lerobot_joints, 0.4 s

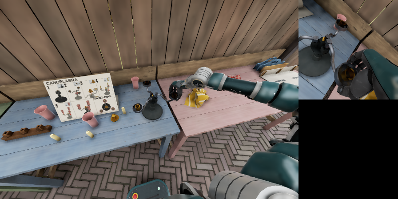R joints 109 77 -118 112 -106 45 -145, 524 -290 210, -2 8 -100, 99 16 0, 57, tips 17 13 124, 21 86 125, 3 85 125, -13 78 121, -27 80 109. Torso joints 761. Base. Camera 129 -26 661, 66 -16 -74, -25 -97 0
{"j1.pos": 109.3, "j2.pos": 76.7, "j3.pos": -118.5, "j4.pos": 112.1, "j5.pos": -106.1, "j6.pos": 45.2, "j7.pos": -145.5, "grip.pos": 60, "thumb_x.pos": 17.0, "thumb_y.pos": 13.1, "thumb_z.pos": 124.4, "index_x.pos": 20.5, "index_y.pos": 85.5, "index_z.pos": 125.4, "middle_x.pos": 3.4, "middle_y.pos": 85.4, "middle_z.pos": 125.5, "ring_x.pos": -12.7, "ring_y.pos": 78.3, "ring_z.pos": 121.4, "little_x.pos": -27.4, "little_y.pos": 79.8, "little_z.pos": 109.0, "t1.pos": 760.6, "forward.pos": 0.0, "left.pos": 0.0, "turn_left.pos": 0.0}

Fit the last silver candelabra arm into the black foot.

{"j1.pos": 108.0, "j2.pos": 76.5, "j3.pos": -118.9, "j4.pos": 111.9, "j5.pos": -107.4, "j6.pos": 43.7, "j7.pos": -144.8, "grip.pos": 44, "thumb_x.pos": 19.0, "thumb_y.pos": 59.1, "thumb_z.pos": 108.5, "index_x.pos": 19.3, "index_y.pos": 55.3, "index_z.pos": 119.5, "middle_x.pos": 5.0, "middle_y.pos": 67.6, "middle_z.pos": 122.2, "ring_x.pos": -12.6, "ring_y.pos": 78.3, "ring_z.pos": 121.4, "little_x.pos": -27.4, "little_y.pos": 79.4, "little_z.pos": 109.0, "t1.pos": 760.6, "forward.pos": 0.1, "left.pos": 0.1, "turn_left.pos": 0.0}
